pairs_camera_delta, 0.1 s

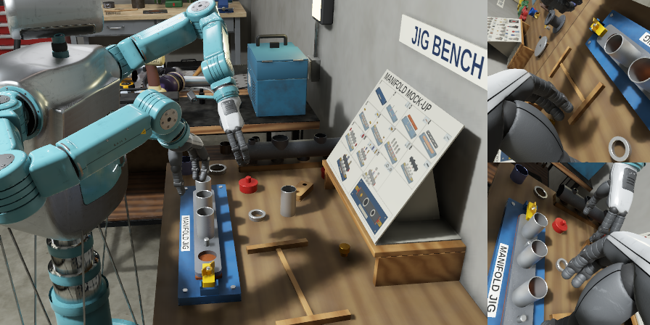R -116 41 1105, 6 91 41, 42 -40 81, 55, tips 15 12 125, 21 82 125, 4 82 126. L -14 -24 1303, 22 86 46, -22 -41 89, 70, tips 15 -4 125, 21 -89 125, 4 -90 126. Base. Camera 713, -1 -90 -43

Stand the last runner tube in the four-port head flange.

R: position x=+39 y=-11 z=+34 rotation rx=+0.5 ry=+5.3 rz=+2.8 grip=+1 thumb thumb_x=+0 thumb_y=+0 thumb_z=+0 index index_x=+0 index_y=+0 index_z=+0 middle middle_x=+0 middle_y=+0 middle_z=+0 | L: position x=+26 y=-21 z=+44 rotation rx=+0.0 ry=-0.5 rz=+2.2 grip=-1 thumb thumb_x=+0 thumb_y=+0 thumb_z=+0 index index_x=+0 index_y=+0 index_z=+0 middle middle_x=+0 middle_y=+0 middle_z=+0 | base forward=+0 left=+0 turn_left=+0.0
